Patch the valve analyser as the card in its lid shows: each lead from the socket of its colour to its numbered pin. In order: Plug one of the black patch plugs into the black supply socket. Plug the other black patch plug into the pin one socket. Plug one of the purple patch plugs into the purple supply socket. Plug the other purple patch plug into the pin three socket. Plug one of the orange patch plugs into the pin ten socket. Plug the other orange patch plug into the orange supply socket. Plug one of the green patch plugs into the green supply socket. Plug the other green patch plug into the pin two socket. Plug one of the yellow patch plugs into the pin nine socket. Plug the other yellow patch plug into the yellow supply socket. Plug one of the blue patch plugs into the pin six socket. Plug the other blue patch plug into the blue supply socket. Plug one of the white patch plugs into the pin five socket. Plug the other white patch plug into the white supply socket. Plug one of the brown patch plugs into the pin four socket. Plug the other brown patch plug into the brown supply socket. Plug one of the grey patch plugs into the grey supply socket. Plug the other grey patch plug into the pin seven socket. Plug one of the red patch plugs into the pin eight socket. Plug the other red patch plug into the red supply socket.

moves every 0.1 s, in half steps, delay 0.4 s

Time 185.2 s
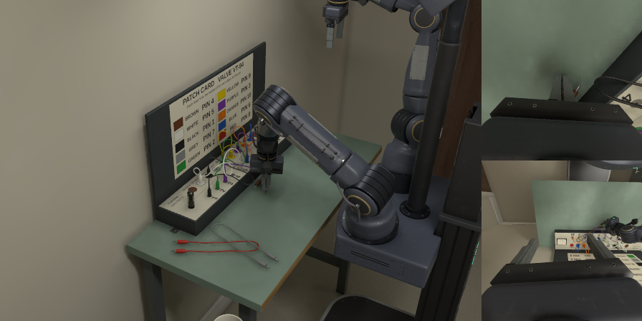C532 R578665698500600499457500410100e639629656 L520776637499600500400499509003e521665580

L538500432498478500500
L538500434500478500500
L538502436500478500500
L535504441500480500500
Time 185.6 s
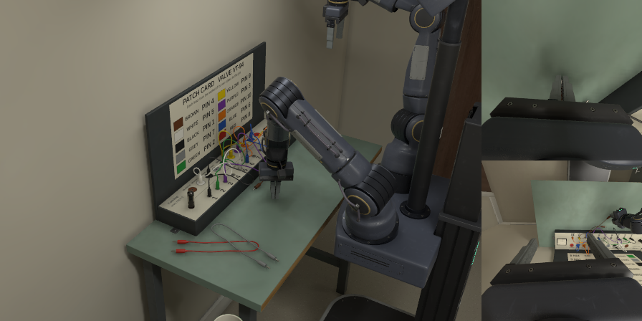C532 R578665698500600499457500410100e639629656 L527775624500600500400500494003e524657574

L527506452500484500500
L521508463500488500500
L512506480
hold
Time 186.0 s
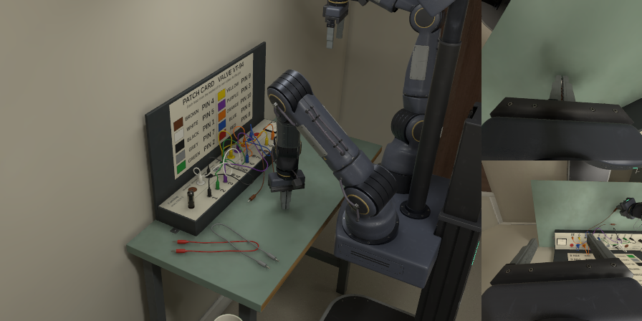C532 R578665698500600499457500410100e639629656 L535776611500600500402500478003e529651571

L500500498
hold
hold
hold
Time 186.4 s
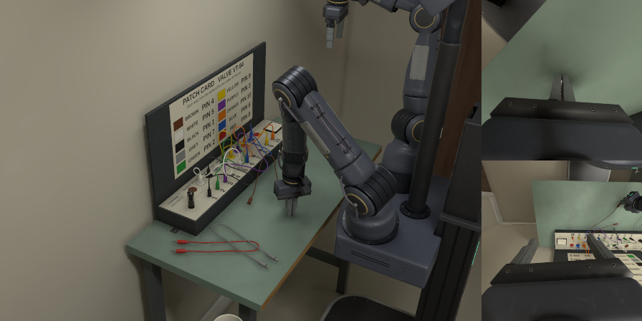C532 R578665698500600499457500410100e639629656 L538777605500600500404500471003e532648571

L502500500500500500517
hold
hold
L500498498
hold
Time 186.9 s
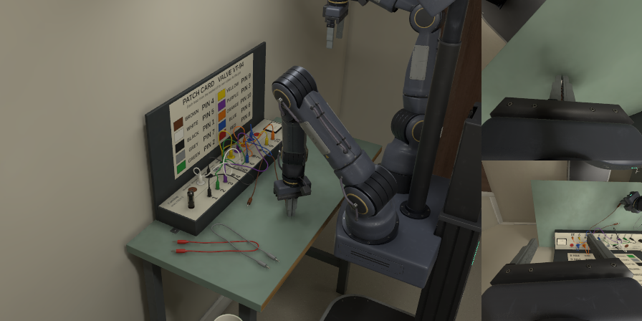C532 R578665698500600499457500410100e639629656 L538777605500600500404500472003e532648571

hold
L500494500498500500506
L500482502492500499500
L497472506483500495506
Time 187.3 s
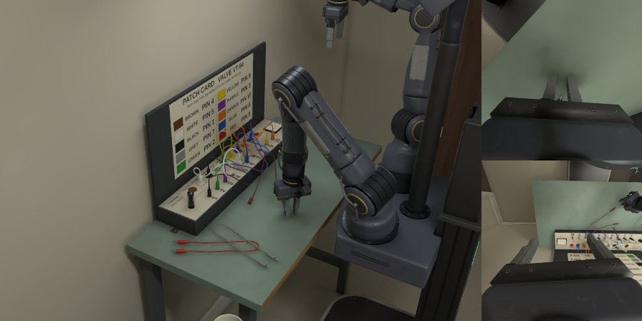C532 R578665698500600499457500410100e639629656 L538777605500600500404500472020e532648571

L496468510469500491500
L498474512458500487500
L500482512450500485500
L500488512446500484500
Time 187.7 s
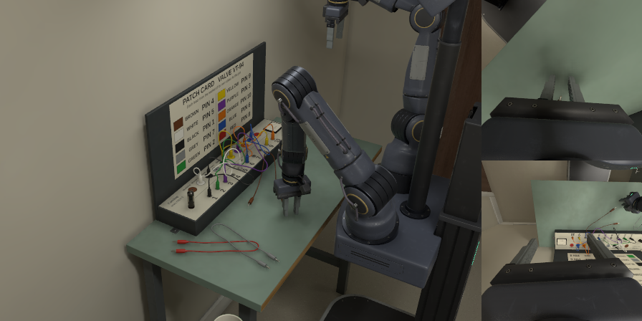C532 R578665698500600499457500410100e639629656 L538776606500600498404500472026e532648570

L498490510446500484500
L498488510446500484500e490576579
L496488510448500485500
L496488510454500486500
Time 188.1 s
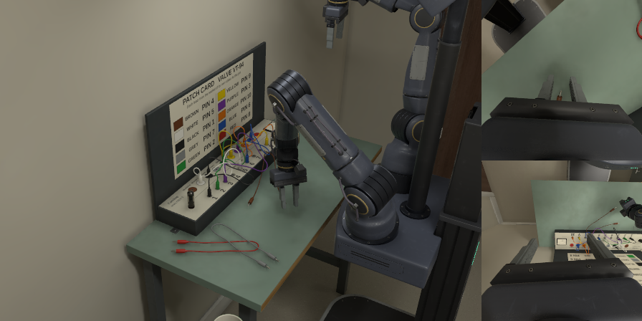C532 R578665698500600500457500410100e639629656 L537770608508595471404500472032e529654576

L497490506467500490500
L500494502481500495500
hold
L500498498
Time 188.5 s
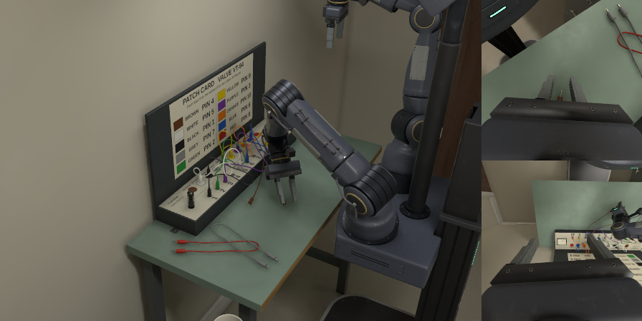C532 R578665699500600500457500410100e639629656 L537768611519576438404500471032e527668592

hold
hold
L499500506500504502500
L495500517500506502500
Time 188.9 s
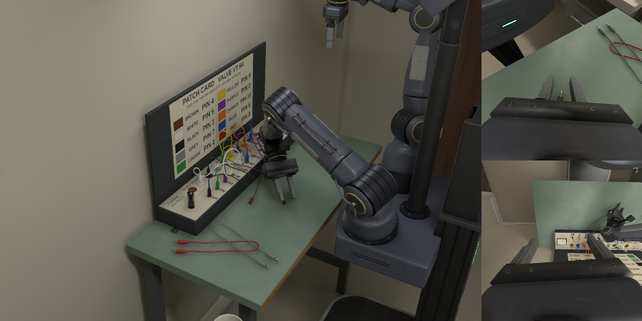C532 R578665699500600499457500410100e639629656 L536767612522564427404501471032e527675599

L490500533500512500500
L488498543500516500500
L491498537500514500500
L494498525500510500500
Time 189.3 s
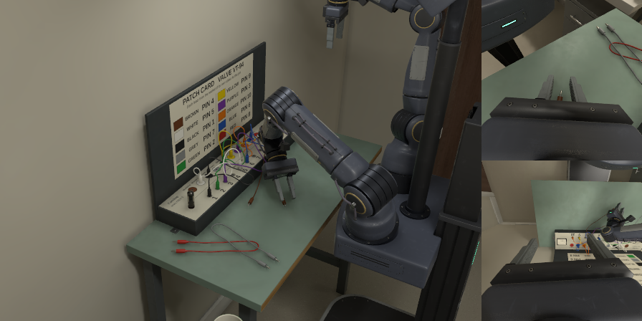C532 R578665698500600499457500410100e639629656 L536767613521564426404500472032e528675599

L496500511
hold
hold
hold
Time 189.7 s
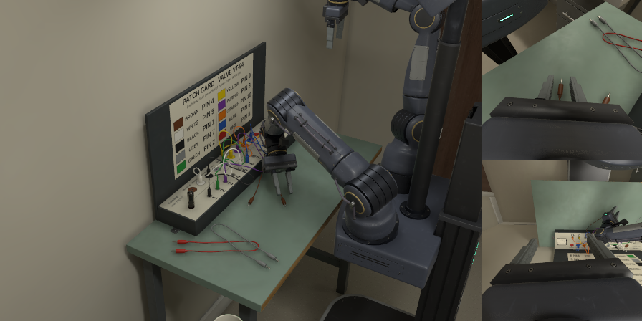C532 R578665699500600499457500410100e639629656 L534767620515564424402500481032e531679605

L501506496502500502492
L500516498
L500528498502502500500
L500536498
L500532498
